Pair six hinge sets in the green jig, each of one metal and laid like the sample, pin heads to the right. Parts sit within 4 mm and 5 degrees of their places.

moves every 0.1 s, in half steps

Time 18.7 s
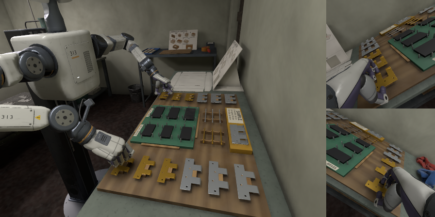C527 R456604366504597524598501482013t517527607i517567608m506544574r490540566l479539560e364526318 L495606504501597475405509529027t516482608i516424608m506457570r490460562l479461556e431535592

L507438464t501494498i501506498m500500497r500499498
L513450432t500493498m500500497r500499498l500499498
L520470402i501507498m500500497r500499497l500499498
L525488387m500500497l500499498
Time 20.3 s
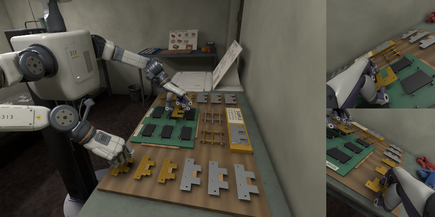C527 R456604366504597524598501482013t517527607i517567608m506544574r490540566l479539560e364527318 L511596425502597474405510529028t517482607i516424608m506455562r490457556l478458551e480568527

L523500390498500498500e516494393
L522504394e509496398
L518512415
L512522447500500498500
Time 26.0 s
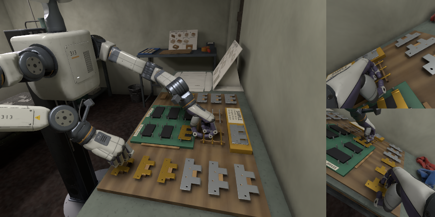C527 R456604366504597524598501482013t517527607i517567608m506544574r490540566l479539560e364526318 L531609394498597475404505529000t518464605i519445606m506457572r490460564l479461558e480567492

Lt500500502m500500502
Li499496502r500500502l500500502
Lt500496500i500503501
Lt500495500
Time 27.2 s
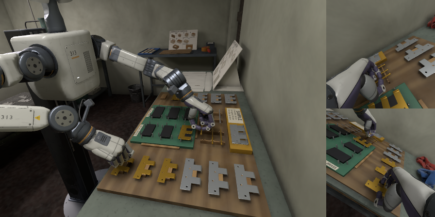C527 R456604366504597524598501482013t517527607i517567608m506544574r490540566l479539560e364526318 L528599394499597475405507529000t518461606i519446608m506456571r490460563l479461556e482563494

L432486509m500500497l500499498
L449508508m500500497r500499498
L472514503502502500500t500497499
L488512502t500498499
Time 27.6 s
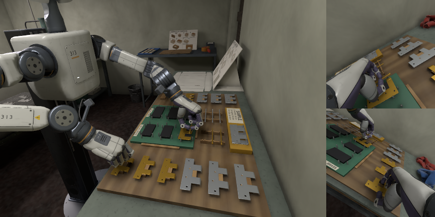C527 R456604366504597524598501482013t517527607i517567608m506544574r490540566l479539560e364526318 L519600396499597475405507531000t518461606i519446608m507456568r490459561l479460555e482566498

L498504500
hold
hold
R500508500 L494516501
R502518500 L489532504
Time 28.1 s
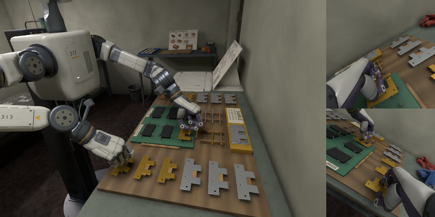C527 R456604366504597524598500482013t517527607i517567608m506544574r490540566l479539560e364527318 L518601396499597475405507531000t518461606i519446608m507456567r490459560l479460555e482567498

R502524498 L489536504
R502522498 L496524501498500500500
R500518500 L507512497e500498500
R500516500 L516506497
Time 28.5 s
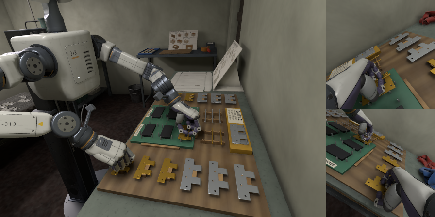C527 R456609365504597524598501482013t517527607i517567608m506544574r490540566l479539560e364531317 L518607396499597475405507531000t518461606i519446608m507456567r490459560l479460555e480569499

L514500497
hold
hold
L502500500
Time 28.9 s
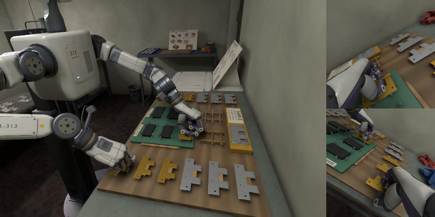C527 R456610365504597524598500482013t517527607i518566607m506544574r490540566l479539560e364532317 L519607396499597474405507531000t518461606i519446608m507456567r490459560l479460555e481568498

hold
hold
hold
hold
hold
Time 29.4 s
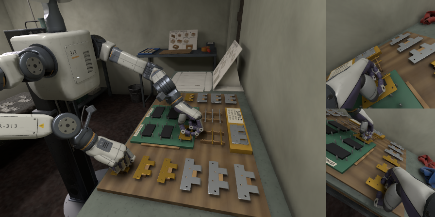C527 R456610365504597524598500482013t517527607i518567607m506544574r490540566l479539560e364532317 L519607396499597474405507531000t518461606i519446608m507456567r490459560l479460555e481568498

R500500500
hold
Ri499500501
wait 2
Rt500502499i500499499 Li500501500
Rt501504498i501496498m500500499r500500499l500500499 Lt499500500i500501500
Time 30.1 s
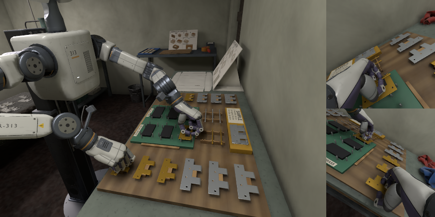C527 R456609365504597524598500482013t517527607i517566608m506544574r490540566l479539560e364532317 L519607396499597474405507531000t518461606i519446608m507456567r490459560l479460555e481568498

Rt501507497i501493497m500500497r500500497l500500497 Lt500502500i500498500
Rt501507497i501493497l501500497 Lt500505500i499495499
Ri501494498m500500497r500500497 Lt500505500i499494500
Rt500507498m500500497r500500497l501501497 Li499495500m500500502r500500502l500500502
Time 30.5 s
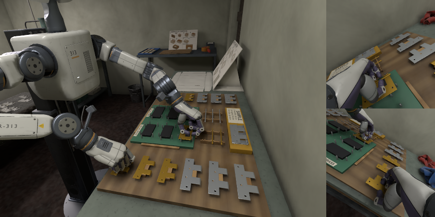C527 R456610365504597524598501482009t518530605i518564607m506544571r490540563l479539557e364532317 L519607396499597475405507531000t517464606i519443607m507456567r490459560l479460555e481568498

Ri501493498m500500497 Lm500500505r500501503
Rt500507498m500500497r500500497l500500498 Lm500500505
Rt500508497i501492497m500500497r500501497l500500498 Lm500501503r500500502l500500502
Lm500500502r500500502
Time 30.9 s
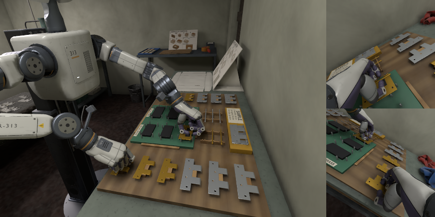C527 R456609365504597524598501482008t518530606i518564607m506544567r490540559l479540554e364532317 L519607396499597474405507531003t517467606i518439608m507457572r490460563l479460557e481568498

Rm500500497r500501498l500501498 Lm500500502l500500502
Lr500500502
R500496500m500501498r500501498l500501498 L500494500l500501501
R500488500 L500482500
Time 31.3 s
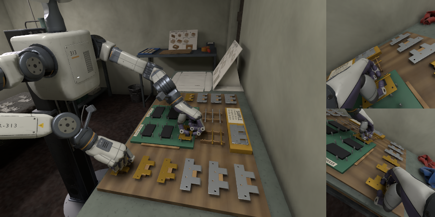C527 R456609365504597524598501482009t517530606i518564608m506544564r490541557l478541552e364531317 L519606396499597474405507531004t517467606i518439608m507457574r490460566l478461559e481568498

R502472502 L498468513
R503454504m500500499r500501499l500501500 L497460537
R516444511500500498500 L493464571
R535446524 L493480599e505498597
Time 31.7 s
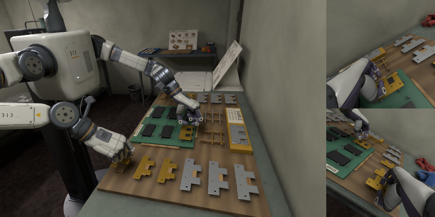C527 R458600367504597524598500482009t517530607i518564608m506545563r490542556l478542551e364527317 L519599405499597474405507531004t517467606i518439608m507457574r490460566l478461559e482567505

R554460536502500498500 L490494618500500500500e498500615
R565480542 L491502622e489500620
R572494547502500498500 L491502622500498500500e479500620
R573498549500500498500 L491502620e472494618
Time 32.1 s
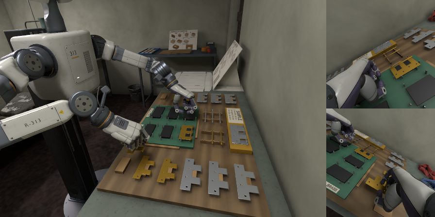C527 R471596375506597525598499482009t517530607i518564608m506545563r490542556l478542551e372556320 L517599429500597474405508530004t517467606i518439608m507457574r490460566l478461559e481567528

R573498549 L491502622
R573498551500500498500 L491500624
R571498549499500496500 L491500622500500500500
R571498549 L491500620
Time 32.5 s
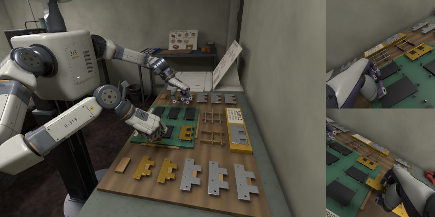C527 R485596385507597525598497482009t517530607i518564608m506545563r490542556l478542551e391573328 L516599453500597474405508530004t517467606i518439608m507457574r490460566l478461559e472564551

R570498547 L489502620e439462604
R572498547500502498500 L491500620e432452603
R572498547501502496500 L491500622e425446598
R573498549 L491500622500498500500e419444589
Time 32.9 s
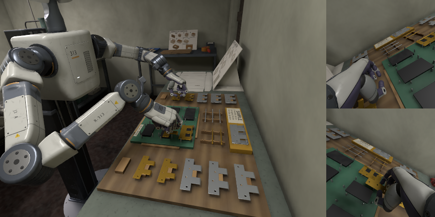C527 R500596394509596525598496481009t517530607i518564608m506545563r490542556l478542551e408580338 L514599477500597474405508530004t517467606i518439608m507457574r490460566l478461559e459556572

R568502548 L490504618
R566506544500500498500 L491506612
R549516533 L493516589500500500500
R528522519 L497524556
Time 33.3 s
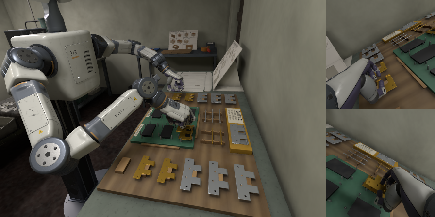C527 R511598402509596525598495482009t517530607i518564608m506545563r490542556l478542551e420582347 L512601497501597474405509529004t517467606i518439608m507457574r490460566l478461559e444545585

R509522506500500498500 L499526525
R502514500 L499514506
hold
L500500500
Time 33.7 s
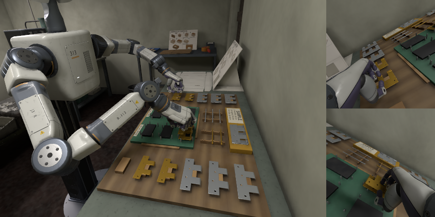C527 R512600402510596525598495482009t517530607i518564608m506545563r490542556l478542551e420584348 L512604499501597474405509529004t517467606i518439608m507457574r490460566l478461559e442544586

hold
Lt500506500i499494500
R503504504500502500500 L504504499t499516502i498482500
R504510509498502500500 L506508499t498516503i498482501
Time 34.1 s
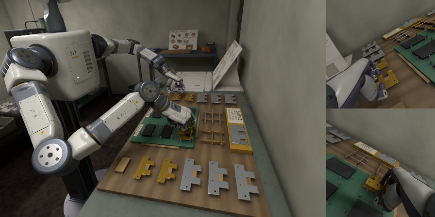C527 R512600402510596525598495481009t517530607i518564608m506545563r490542556l478542551e420584348 L513604499501597474405509529019t517477608i517428608m507457574r490460566l478461559e442545586

R504516509 L504514499t499511502
R503516506 L502516500t499506500i499496501
R500516500 L500518500
R500516498 L498518500
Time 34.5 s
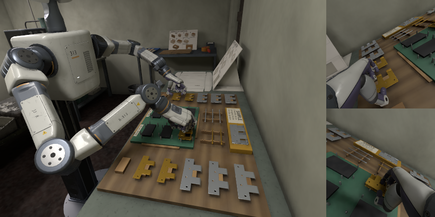C527 R513604404510597524598495481009t517530607i518564608m506545563r490542556l478542551e420585350 L513607499501597474405509529032t515485608i515421609m507457574r490460566l478461559e443546586

R500514498 L498516500
R500512500 L500514500
hold
hold
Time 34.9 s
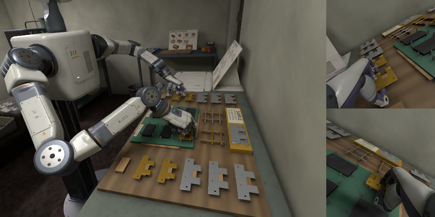C527 R513606403510597524598495481009t517530607i518564608m506545563r490542556l478542551e419586350 L513609499501597474405509529032t515486608i515421609m507457574r490460566l478461559e443547585

hold
hold
hold
R500500500500500502500t501504498i501496498 Lt500498499
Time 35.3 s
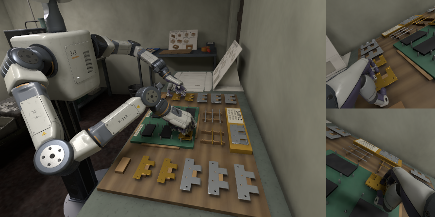C527 R513606403510597524598495481009t517530607i518564608m506545563r490542556l478542551e419586350 L513609499501597474405509529032t515486608i515421609m507457574r490460566l478461559e443547585

Rt501500500i500499500 Lt500497500i500503500m500500499r500500499
Rt500498500i500502500 Lt501497498i501505498m499500500r499500500
Rt499497501i499503500 Lt500499500i500501500
Rt499497500m500500501r500500501l500500501 Lt500497500i500502500m500500499r500500499l501500499
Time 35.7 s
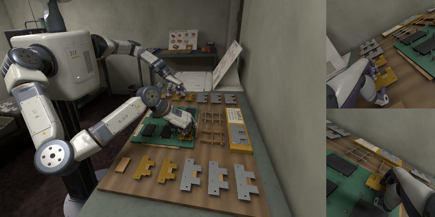C527 R513606403509597524598496481011t517529607i517565608m506545563r490542556l478542551e419586350 L513609499501597474405509529028t516484607i516423608m506457574r490460566l478461559e443547585

Rm500499506r500500503l501498503 Lm500500497r500500497l501500497
R500496500m500498507r500499504l501497504 L500494500t500497500i500503499
R500490500m500499507r500498507l500499504 L500484500m500500497r500500497
R498478498m500500506r500500504l500500503 L499464496m500500497r500499497l500499498
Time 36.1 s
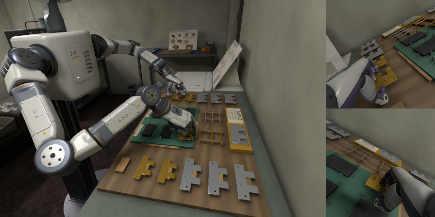C527 R513604403509597524598496481013t517527607i517567608m506543570r490541562l478540556e420586350 L513607499501597474405509529027t516482608i516424608m506457570r490460562l479461556e443546586

R492466491r500500503l500500503 L497442486t501494498i501505498
R481462477r500500502 L492436461500500498500i501506498m500500497r500499498l500499498
R468472461m500500501r500499503 L487452425t501493497i501507497m500500497r500499497l500499498
R458486451500498502500l501500502 L482474396l500499498e564544453
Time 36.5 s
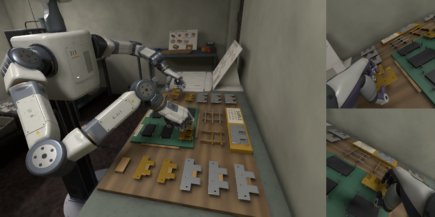C527 R508598399509597524598495481013t517527607i517567608m506543573r490541565l478539558e418583346 L511597489502596474405509529027t517482607i516424608m506457567r490459559l478459554e446547584

R455496446 L482490385m500500497r500499497l500499498e575552436
R454500444500500502500 L481498383l500499498e577554426
R453502446500500502500 L479500384500500498500
R451502446 L479498384t499493498m500499499r500499499
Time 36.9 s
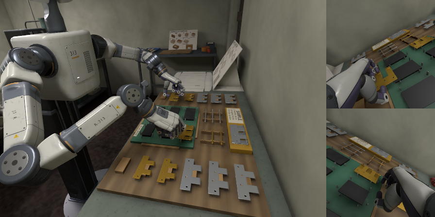C527 R499598388508597524598497481013t517527607i517567608m506543574r490540566l479539559e407580337 L507596466502597474405510529026t517481607i516423608m506457564r490458557l478458552e461558569

R453502446500500502500e439470457 L479498384
R453502446500500502500 L479500384
R453502446499500504500 L479500384m500499499e554534390
R453502446 L479500384500500498500e547528385
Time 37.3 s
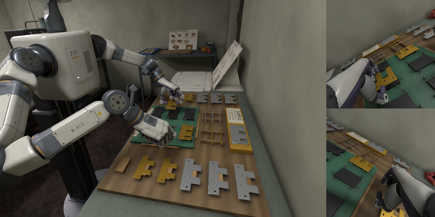C527 R489598377506597524598498481013t517527607i517567608m506543574r490540566l479539559e394574329 L503596443502596474405510529027t516481607i516423608m506455563r490457556l478458551e473567549

R453502446 L479498384e540522382
R453504446500498502500 L478500386e532520380
R453502446 L480498386e524514383
R455506448 L480502388500500498500e514512385
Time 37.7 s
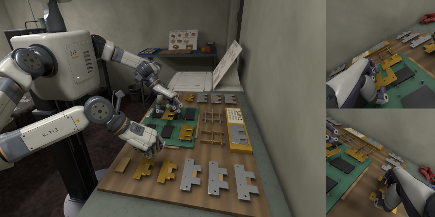C527 R480599367505597524598499482013t517527607i517567608m506543574r490540566l479539559e381565323 L499596420503596474405511529027t516481607i516423608m506455563r490457556l478458551e479571525

R458512451500500502500 L481506394e508508393
R468520463 L486514417
R484524481 L492524451
R495520495 L496524480
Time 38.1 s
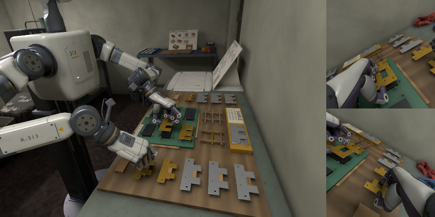C527 R474602360504597524598500482013t517527607i517567608m506543574r490540566l479539559e372555320 L496599406504597474405511529027t516481607i516423608m506455563r490457556l478458551e479573508

L499514496
hold
hold
hold
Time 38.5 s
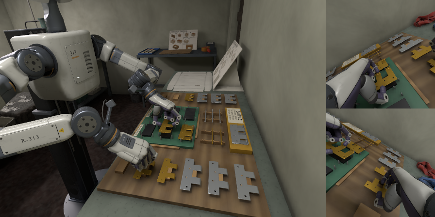C527 R474604361504597524598500482013t517527607i517567608m506543574r490540566l479539559e372555320 L496601406504596474405512529027t516481607i516423608m506455563r490457556l478458551e479574508

L498510500
R500500500 L496520501
L496526501
L498522500
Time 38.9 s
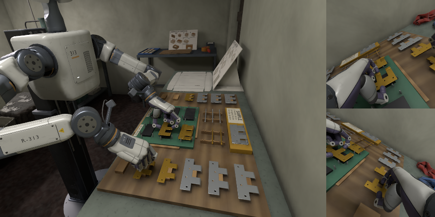C527 R474604361504597524598500482013t517527607i517567608m506543574r490540566l479539559e372555320 L496604406504596474405512529027t516481607i516423608m506455563r490457556l478458551e478575508

L500518500
L500512500
L500508500
hold
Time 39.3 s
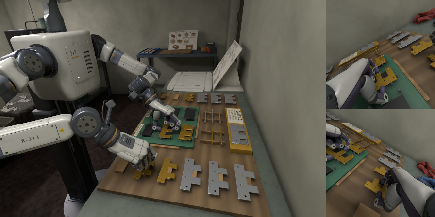C527 R474604361504597524598500482013t517527607i517567608m506543574r490540566l479539559e372555320 L496607406504596474405512529027t516481607i516423608m506455563r490457556l478458551e477576508

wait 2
Lt500497500i501504499
Lt499500500i500501500
Lt500502500i500498500
Lt500503501i499496502
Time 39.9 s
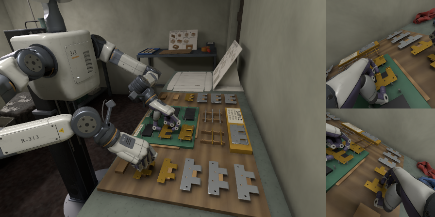C527 R474604361504597524598500482013t517527607i517567608m506543574r490540566l479539559e372555320 L496607406504596474405512529028t516482607i516423608m506455563r490457556l478458551e477577508

Li499497501
Lm500501505r500501502l501502503
L500494500t499502501m500501506r500502506l500501503
L500484500m500500506r500502506l500502505
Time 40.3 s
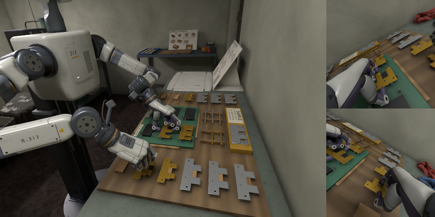C527 R474604361504597524598500482013t517527607i517567608m506543574r490540566l479539559e372555320 L496606406504596474405512529031t516485608i515420609m506456567r490458559l478460554e477576508

L509470496t500501500m500500506r500501503l500501503
L527460491m500500505r500500502l500500502e516472489
L554462483500500502500m500501504r500500502l501500502e519466484
L579476477e516468479
